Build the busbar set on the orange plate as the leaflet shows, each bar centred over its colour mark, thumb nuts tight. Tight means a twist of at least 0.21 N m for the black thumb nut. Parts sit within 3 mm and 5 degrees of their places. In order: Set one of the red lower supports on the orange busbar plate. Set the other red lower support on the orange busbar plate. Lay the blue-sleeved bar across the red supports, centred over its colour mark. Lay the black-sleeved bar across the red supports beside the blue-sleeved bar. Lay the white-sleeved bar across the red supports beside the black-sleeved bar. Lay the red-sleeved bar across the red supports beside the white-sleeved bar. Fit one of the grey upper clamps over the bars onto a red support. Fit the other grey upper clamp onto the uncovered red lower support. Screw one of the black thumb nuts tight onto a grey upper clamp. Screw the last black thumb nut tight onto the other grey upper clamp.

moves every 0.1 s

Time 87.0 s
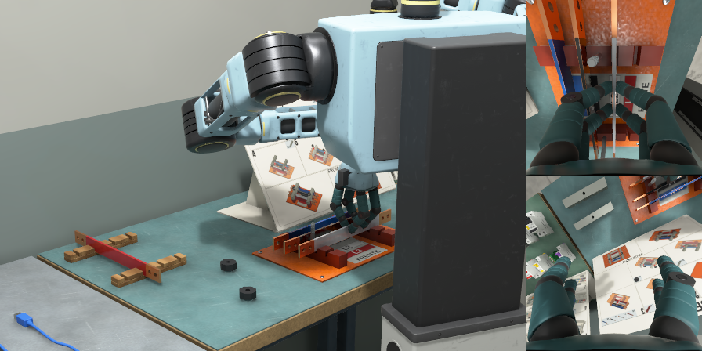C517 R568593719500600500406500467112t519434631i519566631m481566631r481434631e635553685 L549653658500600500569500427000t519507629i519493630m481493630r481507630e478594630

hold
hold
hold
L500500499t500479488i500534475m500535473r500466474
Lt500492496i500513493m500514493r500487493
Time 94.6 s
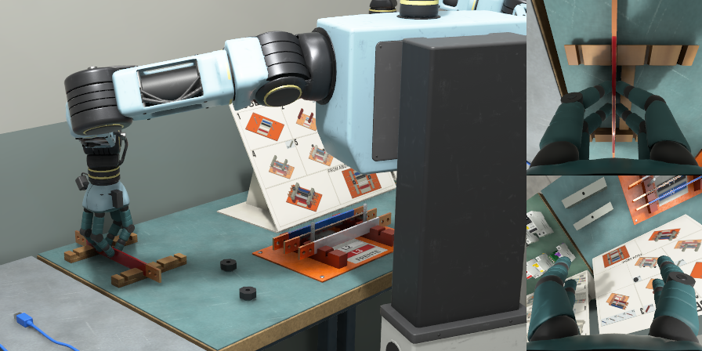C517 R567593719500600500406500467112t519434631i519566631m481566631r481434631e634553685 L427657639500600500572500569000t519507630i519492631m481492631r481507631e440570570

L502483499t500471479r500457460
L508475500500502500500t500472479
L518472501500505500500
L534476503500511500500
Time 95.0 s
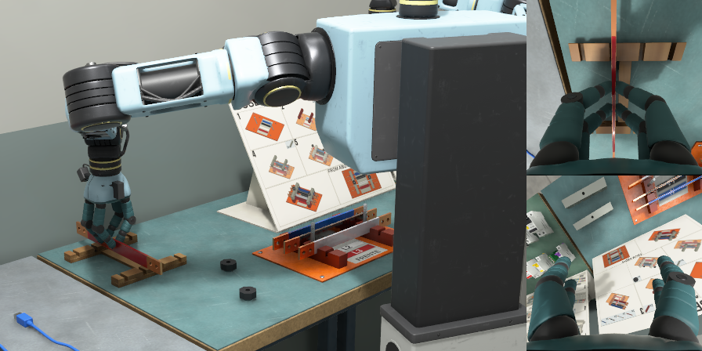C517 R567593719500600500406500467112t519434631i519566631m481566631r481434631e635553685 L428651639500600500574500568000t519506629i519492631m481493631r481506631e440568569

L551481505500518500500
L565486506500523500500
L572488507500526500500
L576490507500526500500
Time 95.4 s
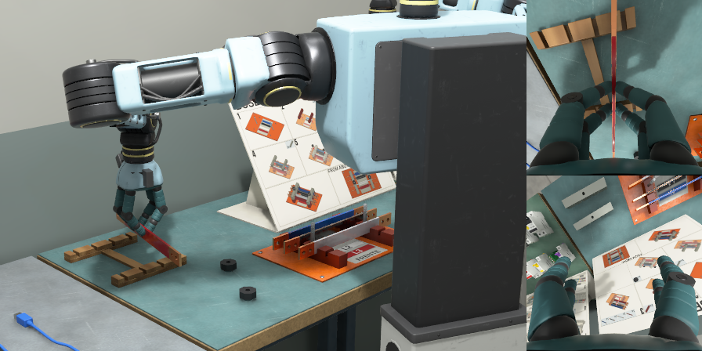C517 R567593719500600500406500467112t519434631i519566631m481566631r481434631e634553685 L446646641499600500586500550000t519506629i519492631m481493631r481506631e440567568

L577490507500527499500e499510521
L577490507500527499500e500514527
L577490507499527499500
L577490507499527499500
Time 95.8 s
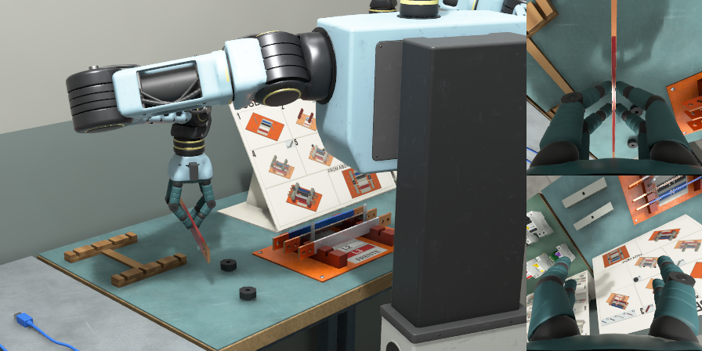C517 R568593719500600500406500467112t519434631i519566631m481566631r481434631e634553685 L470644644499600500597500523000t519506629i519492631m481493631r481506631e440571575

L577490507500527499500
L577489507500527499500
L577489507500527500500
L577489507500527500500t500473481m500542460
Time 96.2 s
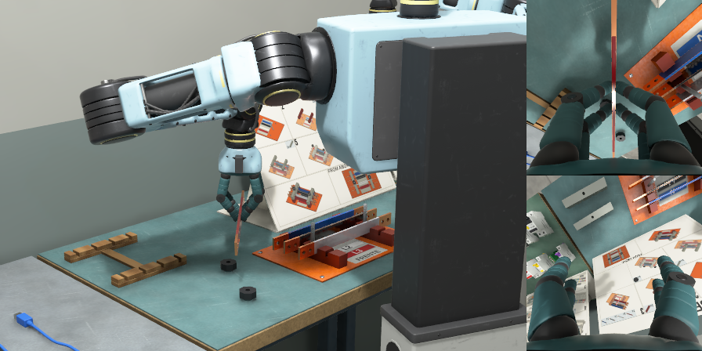C517 R568593719500600500406500467112t519434631i519566631m481566631r481434631e634553685 L494641646500600500600500493000t519506629i519492631m481493631r481506631e443580590

L577490507500527500500
L576490507500527499500
L577490506500527499500
L576490506500527499500
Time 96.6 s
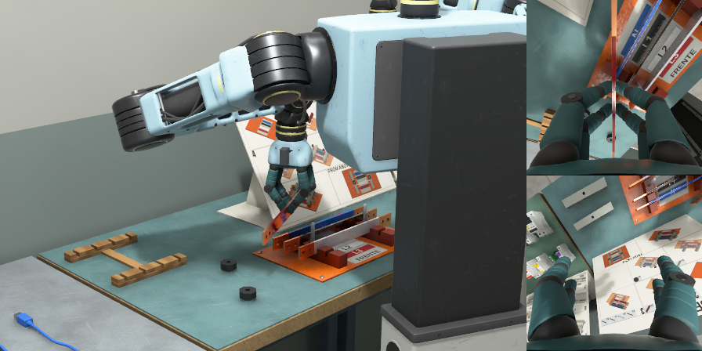C517 R568593719500600500406500467112t519434631i519566631m481566631r481434631e634553685 L518638649500600500593500464000t519506629i519493631m481493631r481506631e453588610

L576490506500527499500
L574493506500526500500
L570499506500525500500
L559512505500521500500
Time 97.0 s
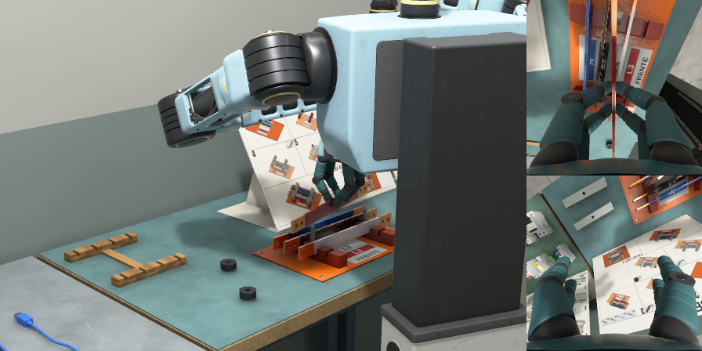C517 R568593719500600500406500467112t519434631i519566631m481566631r481434631e635553685 L539636651499600500581500441000t519506629i519493631m481493631r481507631e471590628

L544526503500516499500
L527534501
L513532499500505499500
L504523499
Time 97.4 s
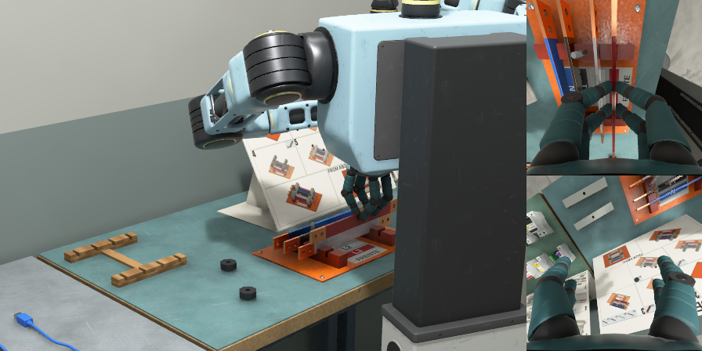C517 R568593719500600500406500467112t519434631i519566631m481566631r481434631e635553685 L554644652499600500570500428000t519506629i519493631m481493631r481507631e481593632

L500513499
hold
hold
hold
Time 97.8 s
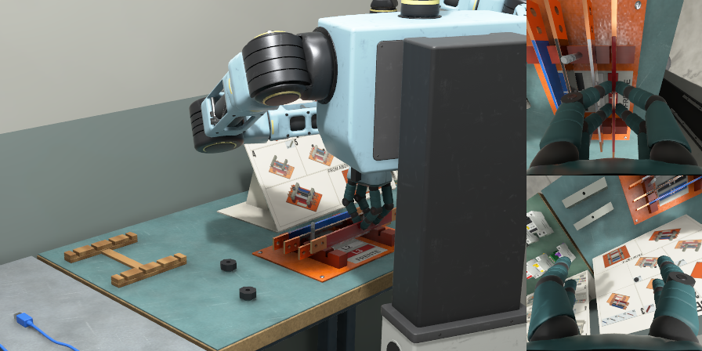C517 R568593719500600500406500467112t519434631i519566631m481566631r481434631e635553685 L554649652500600500569500427000t519506629i519493631m481493631r481507631e481594632

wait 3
L499499499
L498499499
hold
hold
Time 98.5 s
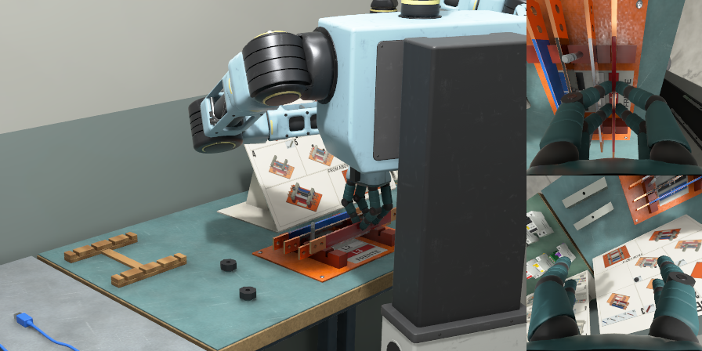C517 R568593719500600500406500467112t519434631i519566631m481566631r481434631e635553685 L554649652500600500569500427000t519506629i519493631m481493631r481507631e481594631

hold
Lt500473482i500543461m500543459
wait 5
L499501498502500498500
L499503498504500496500
L499506498
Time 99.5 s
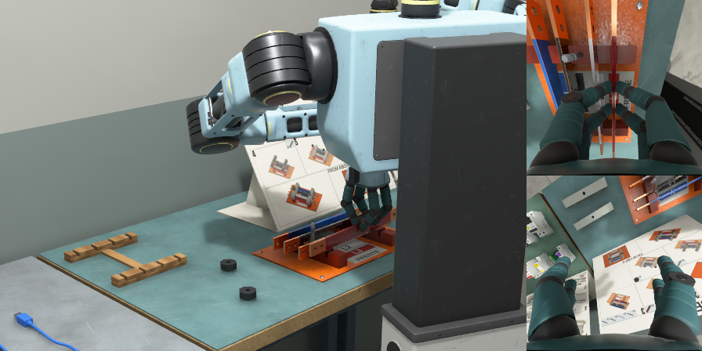C517 R568593719500600500406500467112t519434631i519566631m481566631r481434631e635553685 L554650652502600502569500427000t519506629i519493631m481493631r481507631e479595631

L499508498
L499509499
L500510499
L500510499
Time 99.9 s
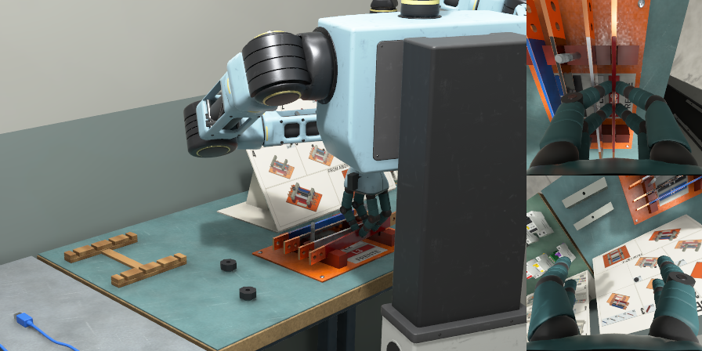C517 R568593719500600500406500467112t519434631i519566631m481566631r481434631e635553685 L554653652503600503569500427000t519506630i519493631m481493631r481507631e478596629

L500509498
L500506498
hold
hold
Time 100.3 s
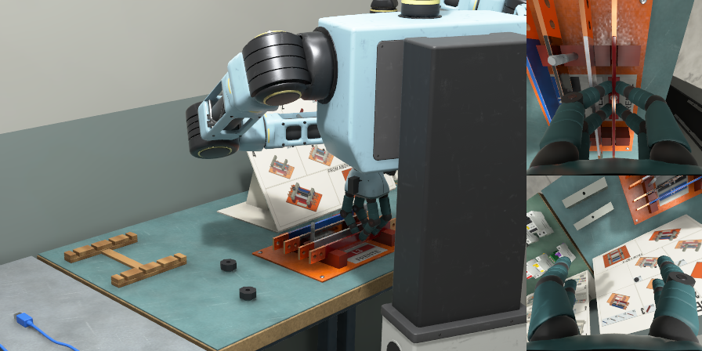C517 R568593719500600500406500467112t519434631i519566631m481566631r481434631e635553685 L554654652502600502569500427000t519507630i519493631m481493630r481506631e479596629

hold
L499499499500500500500
hold
hold
hold
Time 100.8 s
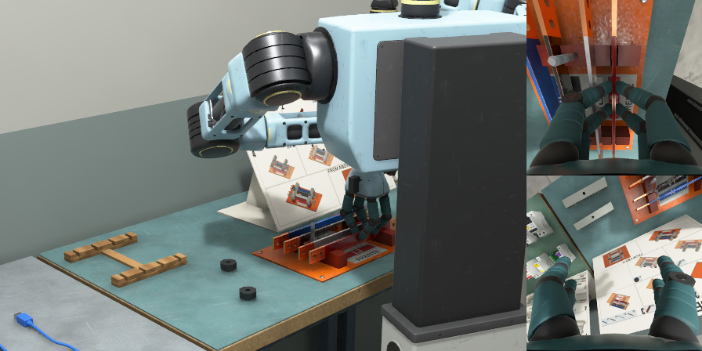C517 R568593719500600500406500467112t519434631i519566631m481566631r481434631e635553685 L554654652501600502569500428000t519507630i519493631m481493630r481507631e480596630

L499499499500500500500
hold
L500499499
hold
L499499499500500500500
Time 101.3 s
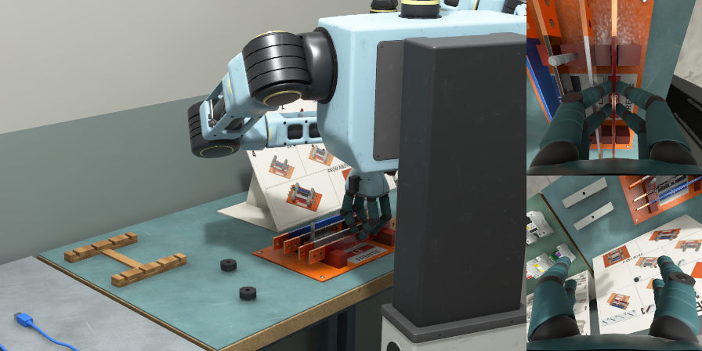C517 R568593719500600500406500467112t519434631i519566631m481566631r481434631e635553685 L554654652501600501569500428000t519507630i519493631m481493631r481507631e480596630

L499499499
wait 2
L500500499t500478487i500537471m500537469r500463470
Lt500491496i500516492m500517491r500483491
Lt500501500i500499500m500499500r500501500
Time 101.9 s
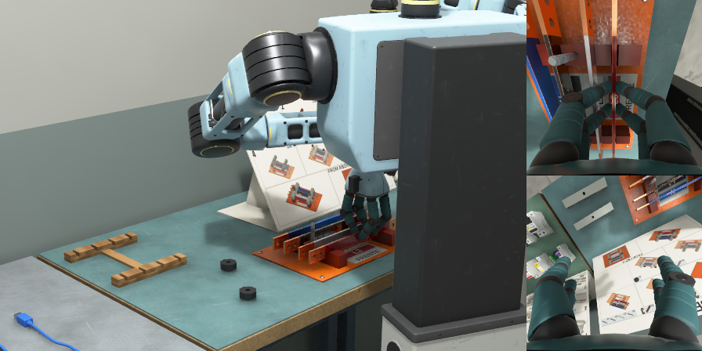C517 R568593719500600500406500467112t519434631i519566631m481566631r481434631e635553685 L553654652501600501569500428000t519507630i519492631m481492631r481507631e480596630

Lt500503500i500497500m500497500r500503500
Li500497500m500497500
hold
L499499499
L499493498502500498500
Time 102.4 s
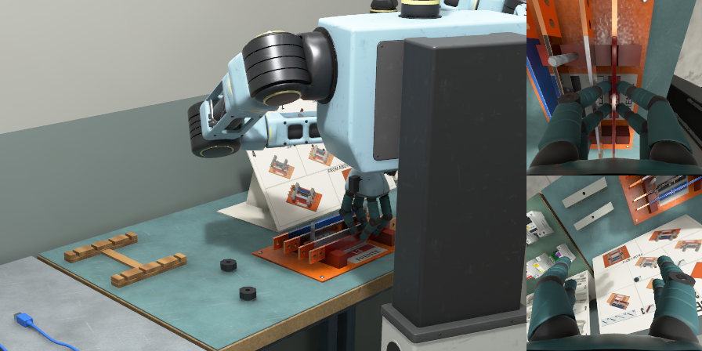C517 R568593719500600500406500467112t519434631i519566631m481566631r481434631e635553685 L554654652501600501569500428005t519510630i519489631m481489631r481510631e480596630

L499486499503500497500
L494477504
L487471511501500499500i500499500m500499500r500502500
L477468521t500501500
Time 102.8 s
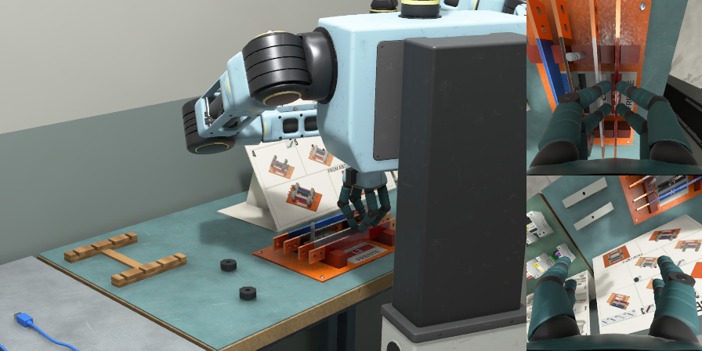C517 R568593719500600500406500467112t519434631i519566631m481566631r481434631e635553685 L552648654503600503569500428005t519510630i519489631m481489631r481510631e477594630

L468467529499499501500t500502501r500502500
L463468534m500499500
L462470534498498502500r500501500
L469476528t500501500
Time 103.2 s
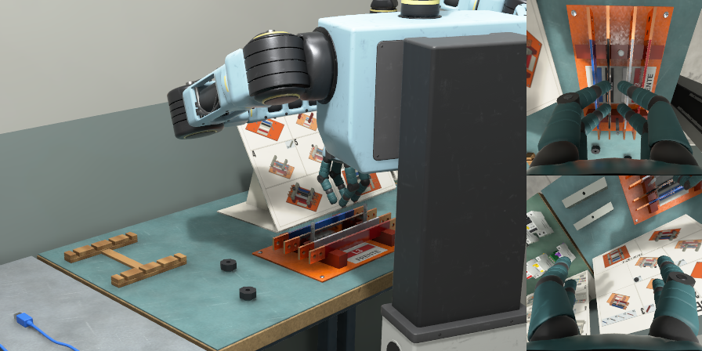C517 R568593719500600500406500467112t519434631i519566631m481566631r481434631e635553685 L542638664503600502570500428008t519512631i519488631m481488631r481512631e471587630

L477482521t500501500
L486489512
hold
hold
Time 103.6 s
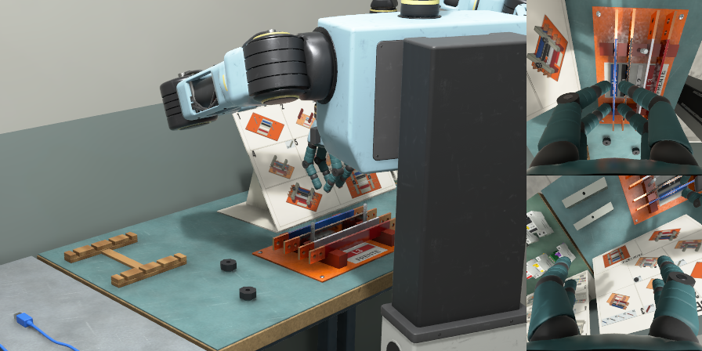C517 R568593719500600500406500467112t519434631i519566631m481566631r481434631e635553685 L536634669502600501570500429009t519513631i519488631m481487631r481513631e469584630

hold
hold
B500498500
B498491500
B496481500
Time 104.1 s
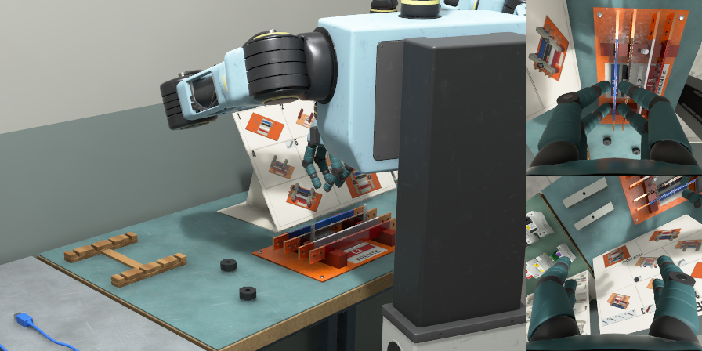C517 R568593719500600500406500467112t519434631i519566631m481566631r481434631e636553685 L536634669502600501570500429009t519513631i519488631m481487631r481513631e470583630

B494469500
B492459500
B490450500
B488444500
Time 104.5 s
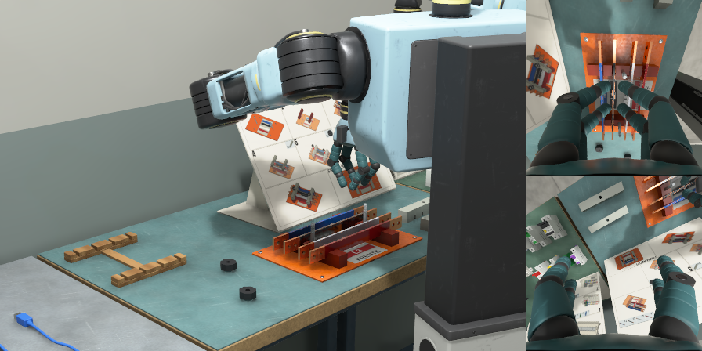C517 R584593722500600500406500467112t519434631i519566631m481566631r481434631e652553687 L552634672502600501570500429009t519513631i519488631m481487631r481513631e486583633

B487439500
B487436500
B487435500
B488437500
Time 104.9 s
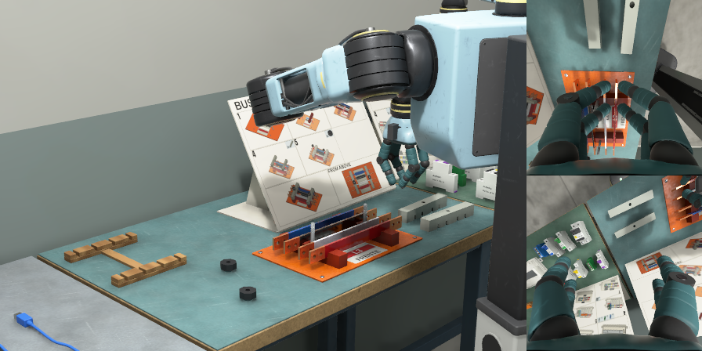C517 R610593725500600500406500467112t519434631i519566631m481566631r481434631e677553691 L578634675501600501570500429009t519513631i519488631m481487631r481513631e511583636

B488441501
B489446501
B490453500
B493463500
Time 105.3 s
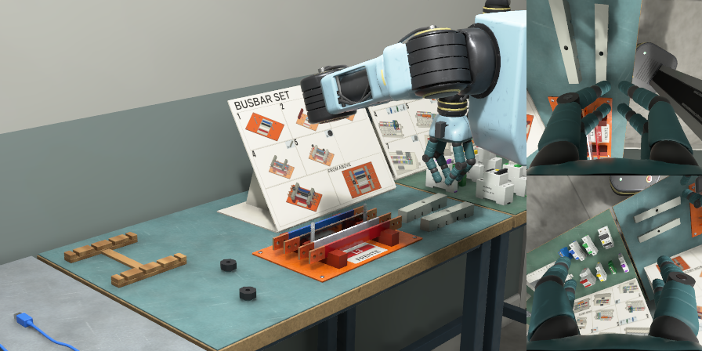C517 R634593729500600500406500466112t519434631i519566631m481566631r481434631e700553694 L601634679501600501570500429009t519513631i519488631m481487631r481513631e534583639

B495473500
B497484500
hold
hold
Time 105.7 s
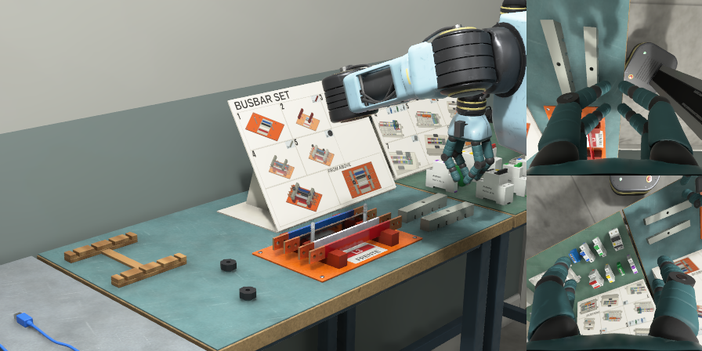C517 R642593730500600500406500467112t519434631i519566631m481566631r481434631e707553695 L609634680501600501570500429009t519513631i519488631m481487631r481513631e542583640

hold
hold
hold
L497503507t500504500i500496500m500496500r500504500
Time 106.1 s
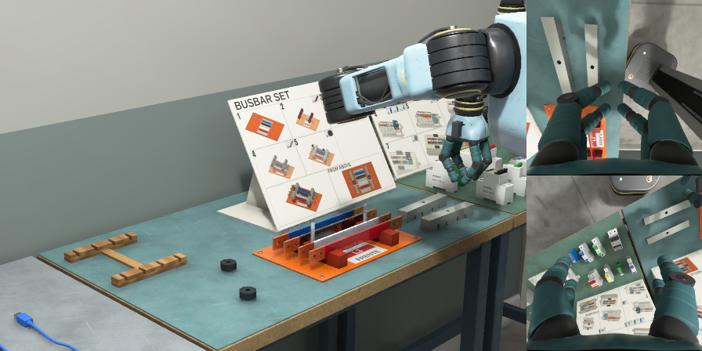C517 R640593729500600500406500466112t519434631i519566631m481566631r481434631e707553695 L608634680501600501571500429009t519513631i519488631m481487631r481513631e542583640

L490507517t500512500i500487500m500487500r500512500
L480513531500499500500m500488500r500512500
L473517542t500508500
L468520550500499501500
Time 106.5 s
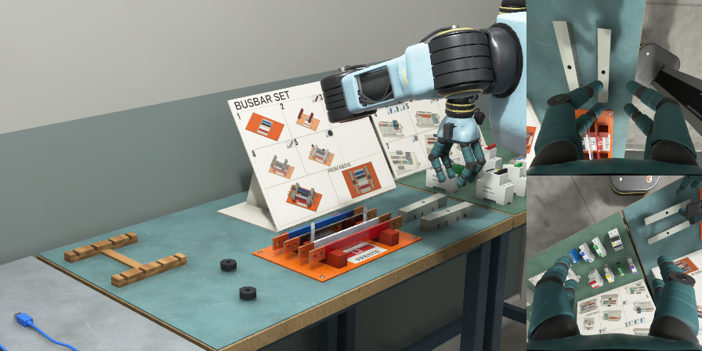C517 R641593730500600500406500467112t519434631i519566631m481566631r481434631e708553695 L604637688501600501571499429031t519524631i519476631m481476631r481523631e542583641

L467521553500499501500
L471521547500499501500
L477520537
L485519523
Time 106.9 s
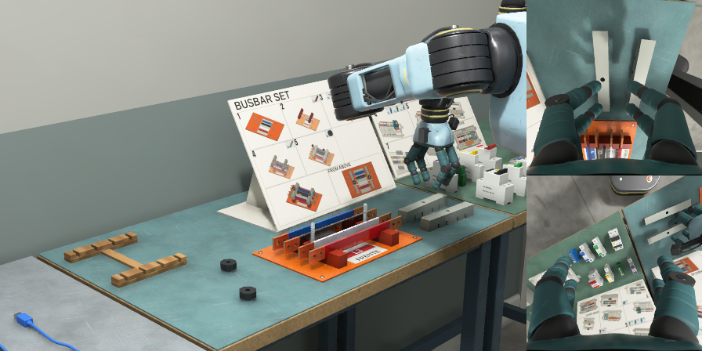C517 R641593730500600500406500466112t519434631i519566631m481566631r481434631e708553695 L595644703501600499572499430034t519525631i519475631m481475631r481525631e546583644

L492517511
L497512503
hold
hold
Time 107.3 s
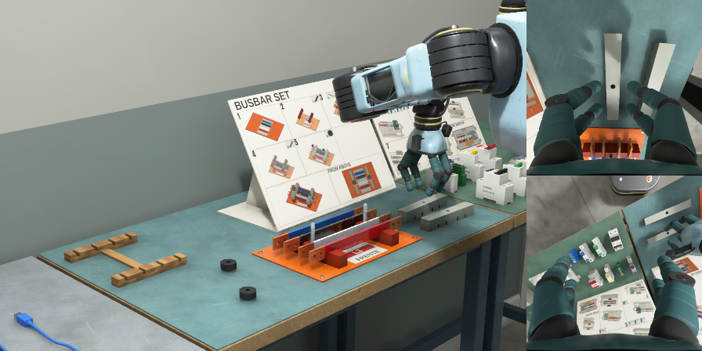C517 R641593730500600500406500466112t519434631i519566631m481566631r481434631e708553695 L593648706501600500572500430034t519525631i519475631m481475631r481525631e548584644

hold
hold
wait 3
L499509500
L499519501
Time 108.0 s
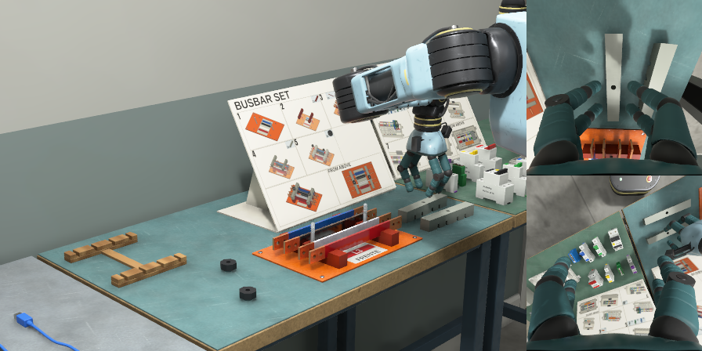C517 R641593730500600500406500466112t519434631i519566631m481566631r481434631e708553695 L592650707500600500572500430034t519525631i519475631m481475631r481525631e548584644

L499527501
L500527500
L500519498
L500510498
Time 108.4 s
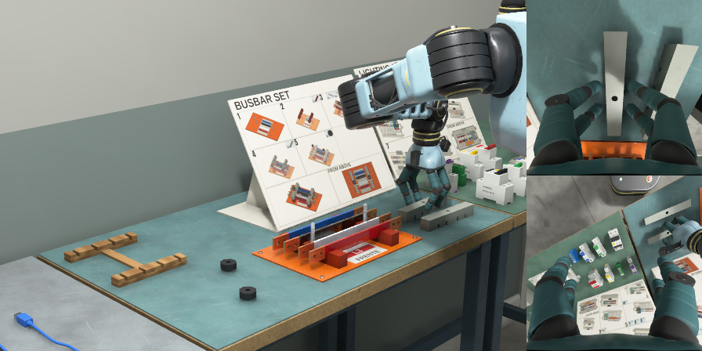C517 R641593730500600500406500466112t519434631i519566631m481566631r481434631e708553695 L592658707500600500572500430034t519525631i519475631m481475631r481525631e551587644

hold
hold
hold
Lt500494500i500506500m500506500r500494500
Lt500496499i500505499m500504499r500495499
